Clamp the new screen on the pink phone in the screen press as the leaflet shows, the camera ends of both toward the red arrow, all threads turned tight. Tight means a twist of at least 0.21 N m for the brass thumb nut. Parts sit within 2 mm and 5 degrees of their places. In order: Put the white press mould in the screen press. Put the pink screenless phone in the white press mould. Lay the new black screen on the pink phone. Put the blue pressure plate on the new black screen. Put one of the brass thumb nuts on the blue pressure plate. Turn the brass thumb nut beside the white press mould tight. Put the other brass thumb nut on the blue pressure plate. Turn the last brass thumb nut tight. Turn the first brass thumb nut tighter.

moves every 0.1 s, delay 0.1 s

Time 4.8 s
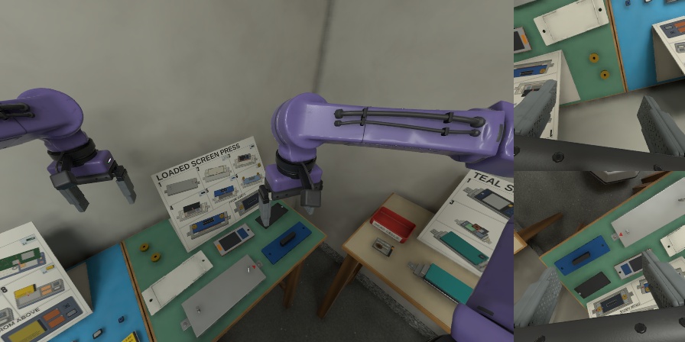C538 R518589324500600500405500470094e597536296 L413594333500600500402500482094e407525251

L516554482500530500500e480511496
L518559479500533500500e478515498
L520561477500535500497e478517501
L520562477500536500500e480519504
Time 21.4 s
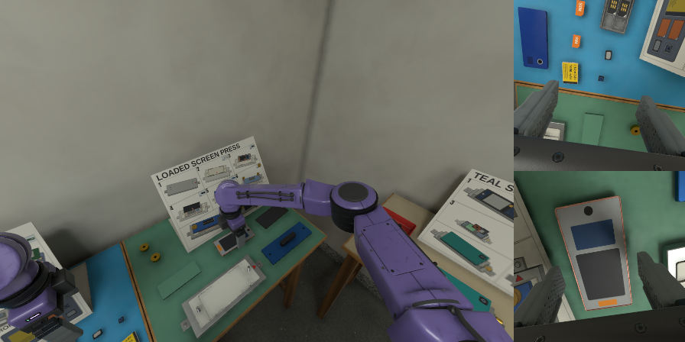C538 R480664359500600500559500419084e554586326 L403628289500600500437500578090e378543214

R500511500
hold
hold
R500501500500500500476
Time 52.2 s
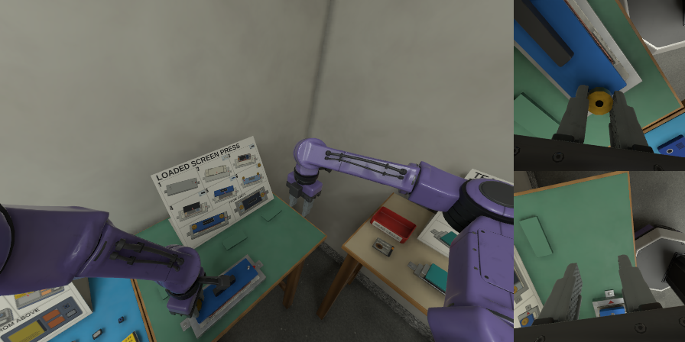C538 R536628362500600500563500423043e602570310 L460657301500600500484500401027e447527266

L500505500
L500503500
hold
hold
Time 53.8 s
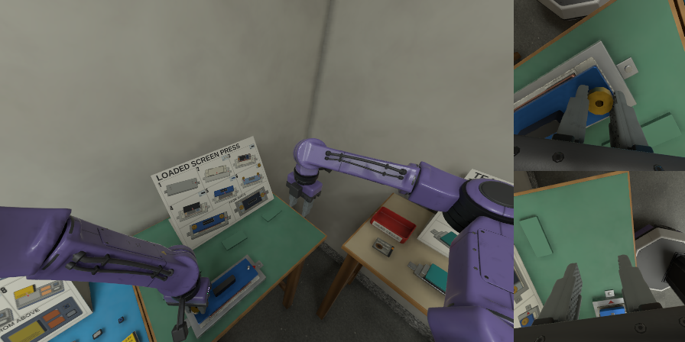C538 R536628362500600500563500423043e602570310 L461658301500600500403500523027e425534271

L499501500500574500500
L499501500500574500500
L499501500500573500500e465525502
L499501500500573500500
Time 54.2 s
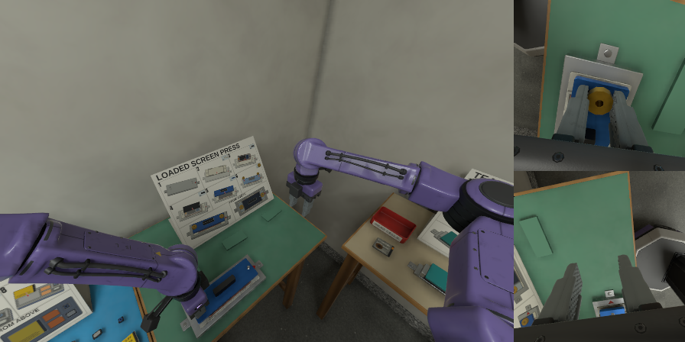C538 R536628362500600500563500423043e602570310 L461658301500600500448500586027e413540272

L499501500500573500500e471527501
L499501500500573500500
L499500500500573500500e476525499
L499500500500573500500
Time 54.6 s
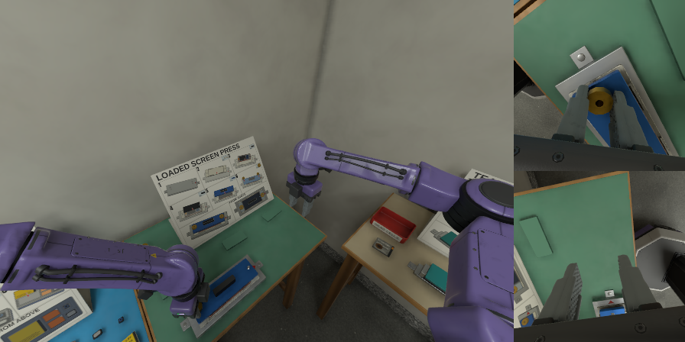C538 R536628362500600500563500423043e602570310 L461658301500600500524500597027e405548272

L499500500500573500500e481525499
L499500501500573500500
L499500501500573500500e483523498
L499500501500571500500
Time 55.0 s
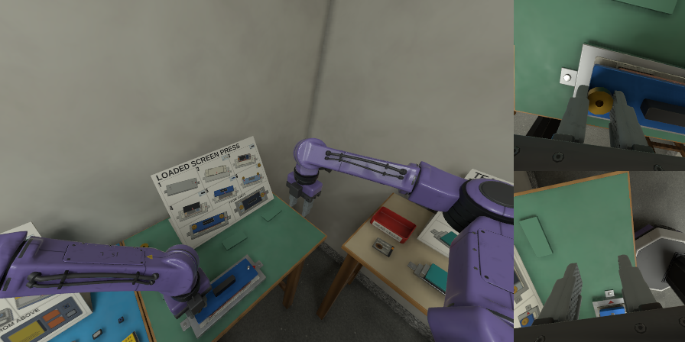C538 R536628362500600500563500423043e602570310 L461658301500600500585500552027e399555271

L499500501500560500500
L499500501500546500500e493513499
L500500501500528500500
hold
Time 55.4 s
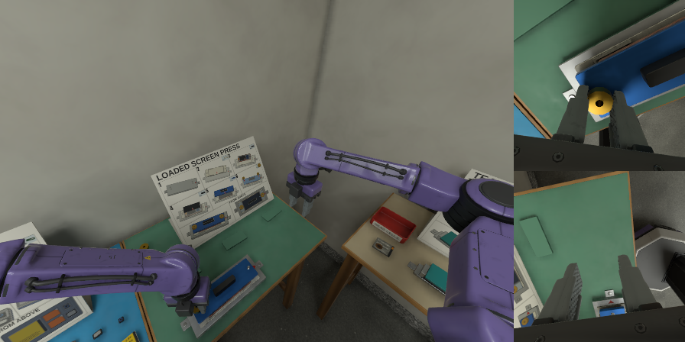C538 R536628362500600500563500423043e602570310 L460658301500600500600500492027e396559271

L500500501500506500500
hold
hold
hold
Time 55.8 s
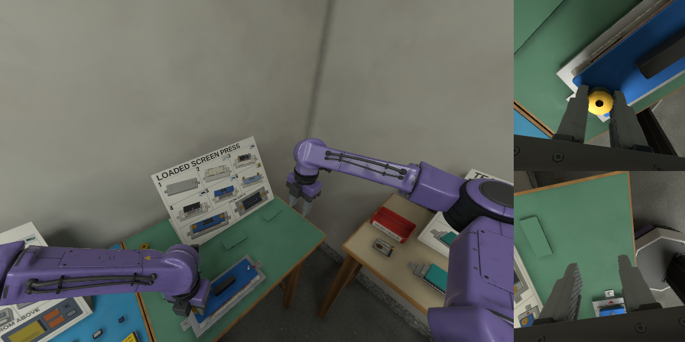C538 R536628362500600500563500423043e602570310 L460658301500600500599500483027e396560271

L500500501500496500511
L500500501500490500500
L500500500500479500500
L500500499500468500500e505492501
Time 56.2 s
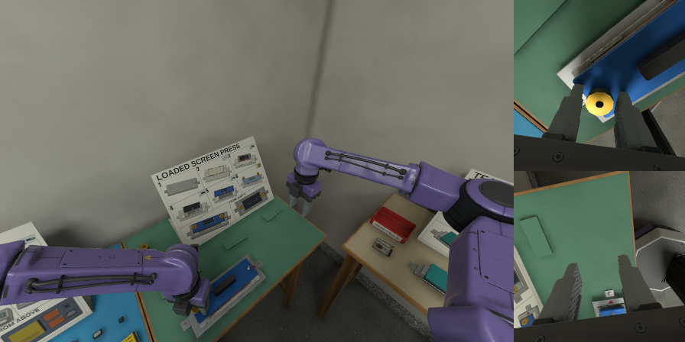C538 R536628362500600500563500423043e602570310 L461658301500600500599500489038e396559271

L500499499500454500500
L500499499500442500500e511487502
L500500500500434500500
L500500500500430500500e515481502
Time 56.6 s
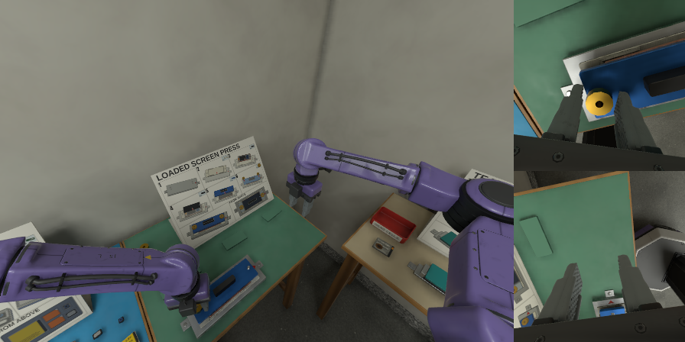C538 R536628362500600500563500423043e602570310 L461658301500600500593500537038e399555271

L500500500500428500500
L500499500500428500500e520480502
L500500500500428500500
L500500500500428500500e522479501
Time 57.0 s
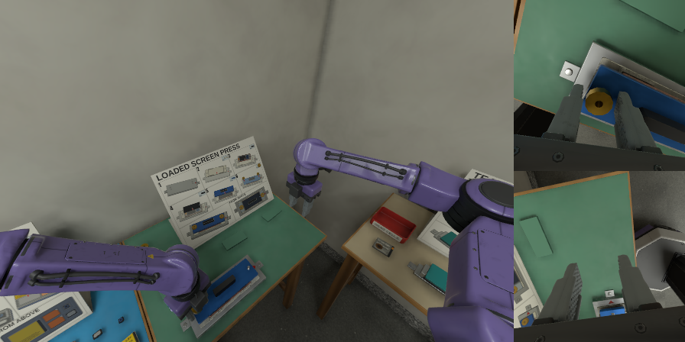C538 R536628362500600500563500423043e602570310 L461659301500600500542500591038e404548272

L500500500500428500500
L500499500500428500500
L500499500500428500500e529477499
L500499500500428500500
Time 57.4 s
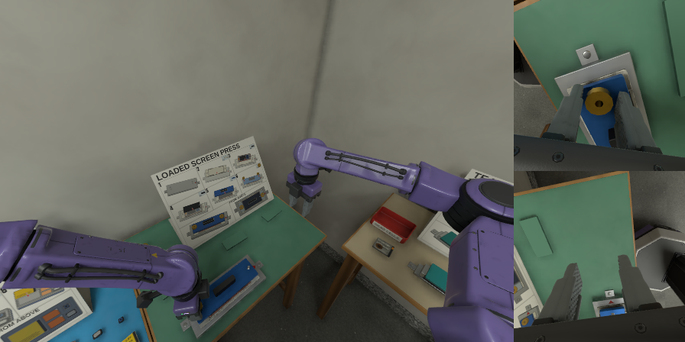C538 R536628362500600500563500423043e602570310 L461658301500600500466500594038e413541272

L499500500500428500500
L499500500500428500500e534480497
L500500500500428500500
L500500500500428500500
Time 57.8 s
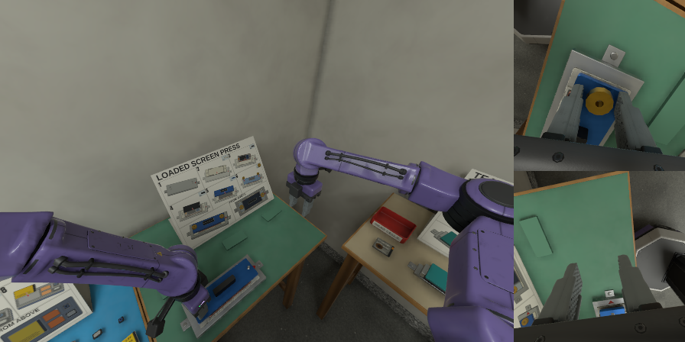C538 R536628362500600500563500423043e602570310 L461658301500600500410500544038e424534271

L500500500500428500500
L500499501500428500500
L499499501500428500500e532490495
L499499501500428500500
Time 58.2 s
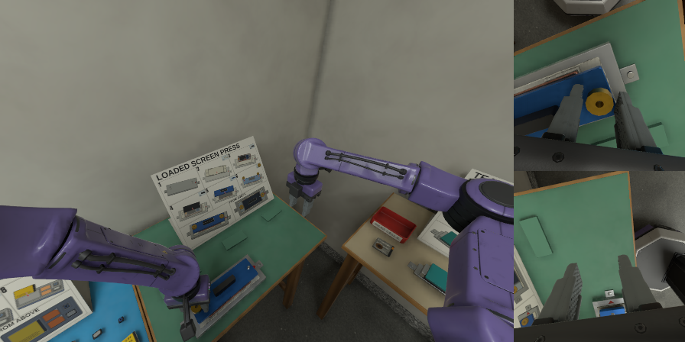C538 R536628362500600500563500423043e602570310 L461658301500600500405500468038e435530269

L499500500500429500500
L500500500501431500500
L500500500501442500500
L500500500501455500500
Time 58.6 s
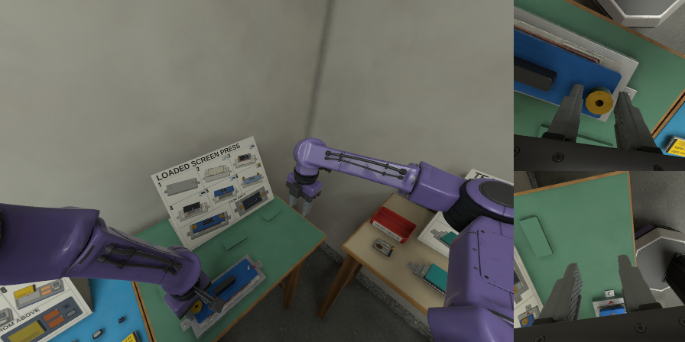C538 R536628362500600500563500423043e602570310 L461658301500600500454500411038e445528267

L500500500500472500500
L499500500500488500481
L500500500500508500500e493501502
L500500500500526500500
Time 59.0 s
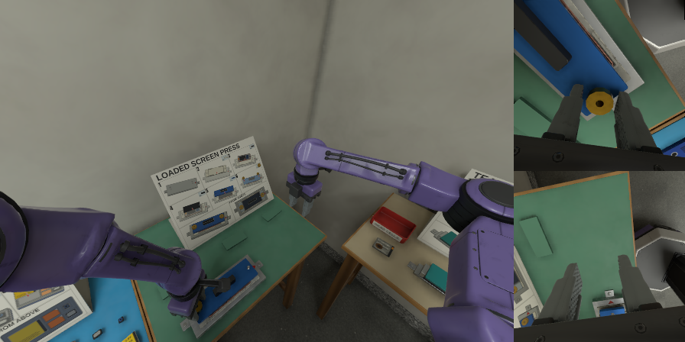C538 R536628362500600500563500423043e602570310 L460658301500600500482500402027e447528267

L500500500500545500500
L500500500500559500500
L500500500500567500500
L500500500500571500490
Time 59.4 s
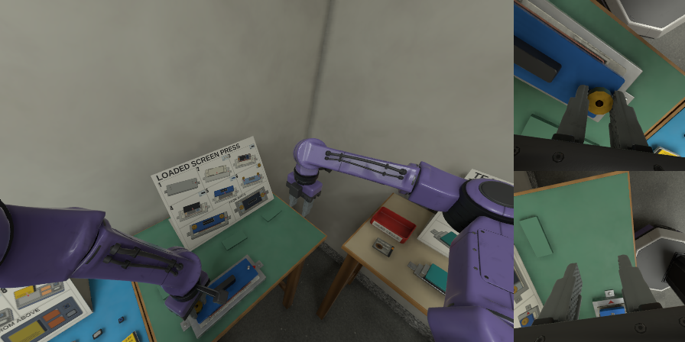C538 R536628362500600500563500423043e602570310 L460658301500600500440500420027e441529268

L500500500499572500500e463510506
L500500500499572500500
L500500500500573500500
L500500500500573500500e459517505
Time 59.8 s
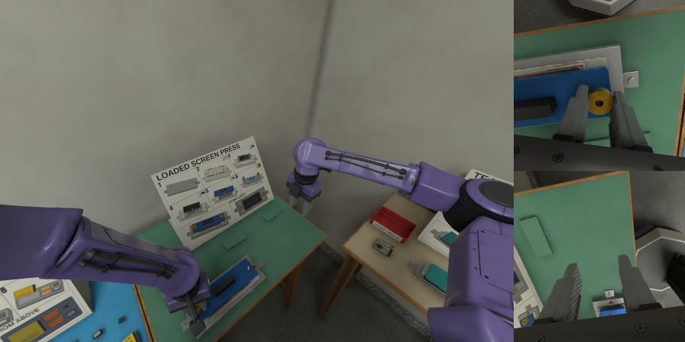C538 R536628362500600500563500423043e602570310 L461658301500600500401500485027e430531270

L500500500500573500500
L500500500500572500500
L500500500500572500500e462523503
L500500500500573500500
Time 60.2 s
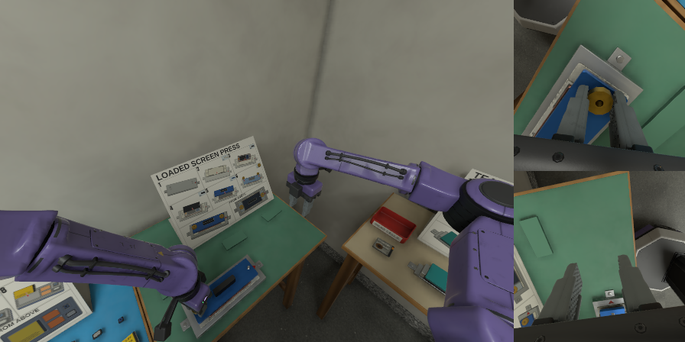C538 R536628362500600500563500423043e602570310 L461658301500600500419500559027e418537271

L500500500500573500500
L500500500500573500500e469525501
L500500500500573500500
L500500500500573500500e473525499
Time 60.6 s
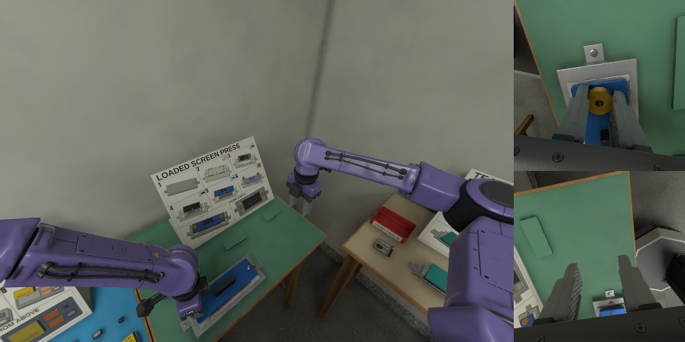C538 R536628362500600500563500423043e602570310 L461659301500600500485500599027e408545272

L500500500500573500500
L500500500500573500500e478524498
L500500500500573500500
L500500501500573500500e482522498
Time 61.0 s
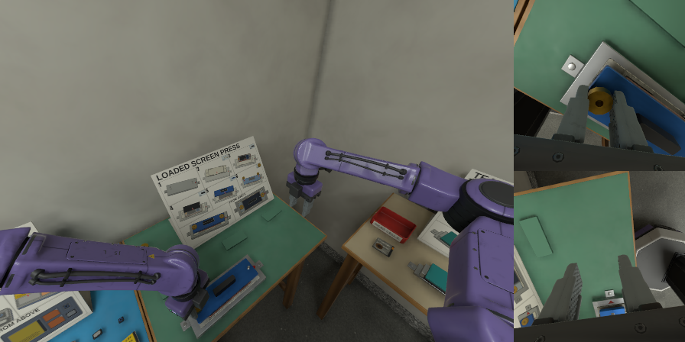C538 R536628362500600500563500423043e602570310 L461658301500600500559500581027e401552271

L500500501500573500500
L500500501500573500500e486521498
L500500501500573500500
L500500501500573500500e488521498
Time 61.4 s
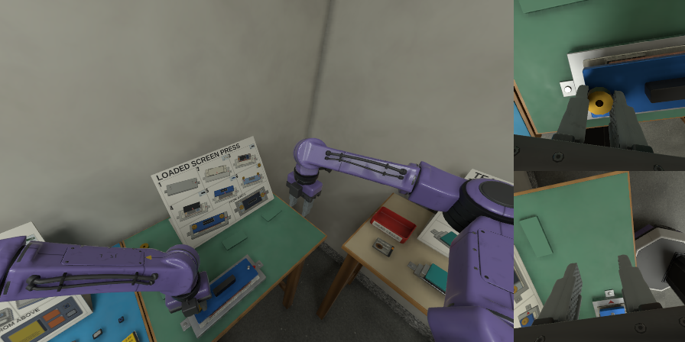C538 R536628362500600500563500423043e602570310 L461658301500600500599500515027e397559271

L500500501500573500500
L500500501500571500500
L500500501500560500500e492516498
L500500501500546500500
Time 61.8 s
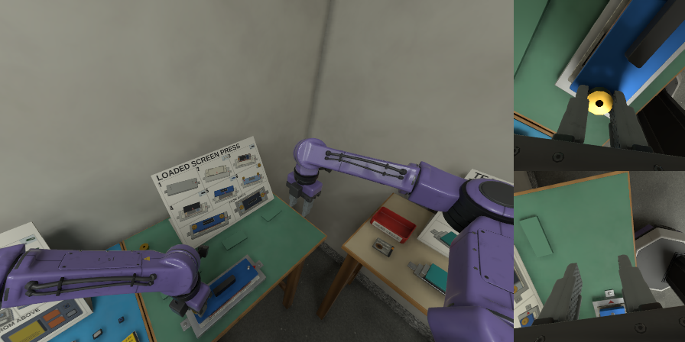C538 R536628362500600500563500423043e602570310 L461659301500600500581500442027e394564270

L500500501500528500500
hold
hold
hold
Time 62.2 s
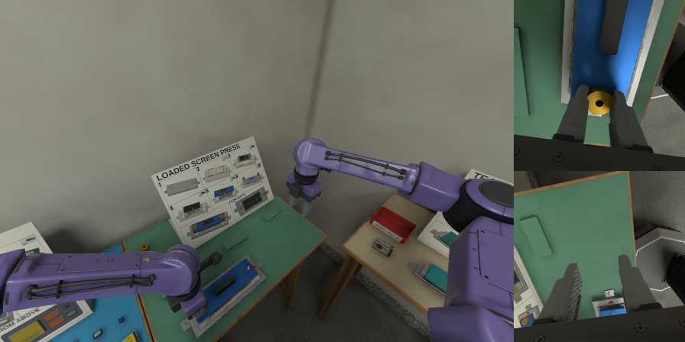C538 R536628362500600500563500423043e602570310 L460659301500600500559500419027e392566270

hold
hold
L500500501500496500511
L500500501500491500500
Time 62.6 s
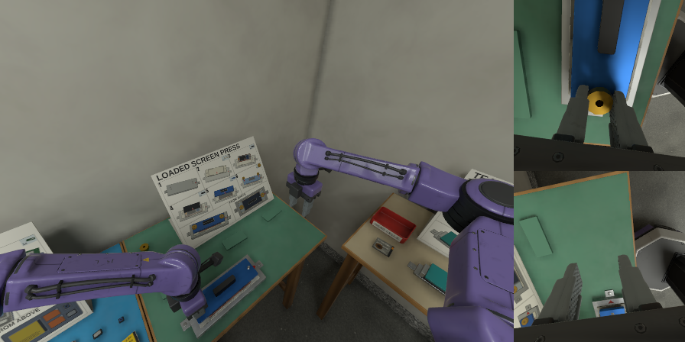C538 R536628362500600500563500423043e602570310 L460659301500600500558500419030e392566270

L500500500500480500500
L501500499500468500500
L501500499500453500500e504490501
L501500499500442500500
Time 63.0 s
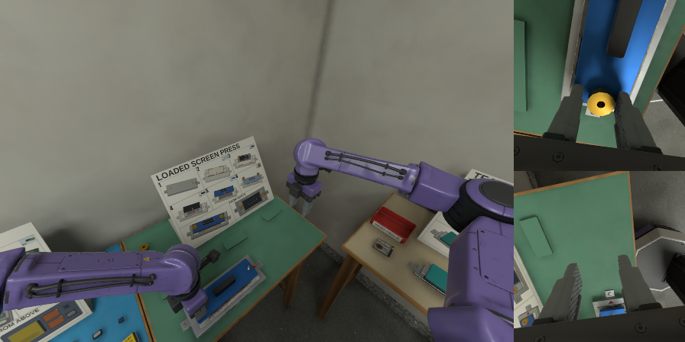C538 R536628362500600500563500423043e602570310 L461659301500600500575500434038e394564270

L500500500500434500500
L500500500500430500500e510483502
L500500500500428500500
L500500499500428500500e511482502
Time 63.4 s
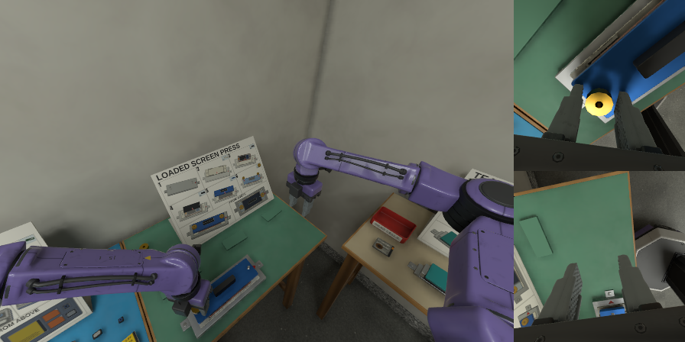C538 R536628362500600500563500423043e602570310 L461659301500600500600500497038e397559271

L500500499500428500500
L499500499500428500500e513480501
L499500500500428500500
L500499500500428500500e518479501
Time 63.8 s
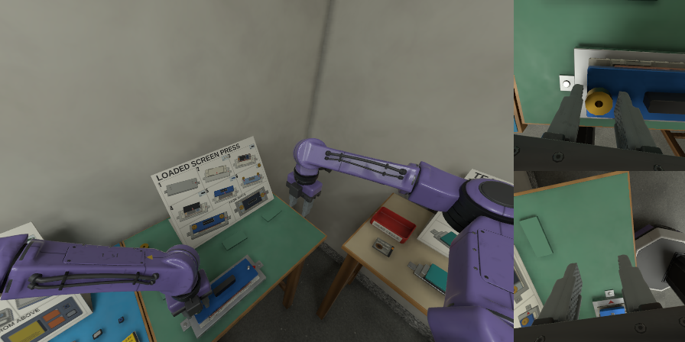C538 R536628362500600500563500423043e602570310 L461659301500600500573500568038e401553271

L500499500500428500500
L500499500500428501500e522478501
L500500500500428500500
L500500500500428500500
